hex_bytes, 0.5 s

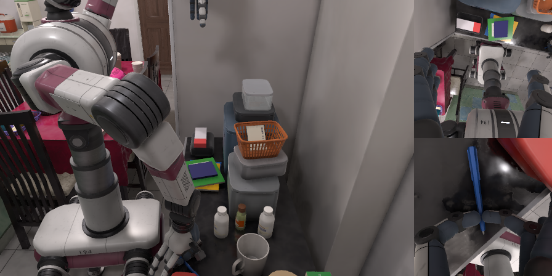R -69 734 525, -4 100 -3, -77 -5 -64, 1, tips 0 -13 128, 23 93 137, 0 6 130, -23 89 139. L -22 153 1043, 0 100 0, 11 0 -99, 126, tips 0 76 145, 23 -74 147, 0 -74 147, -23 -74 147. Camera 734, 0 52 86, 100 0 0

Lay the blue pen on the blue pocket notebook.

74C7596757F68047E8FFE8008008008007D181A8008008008007CC80E800800800800800800000800800800800800800800800800800800800
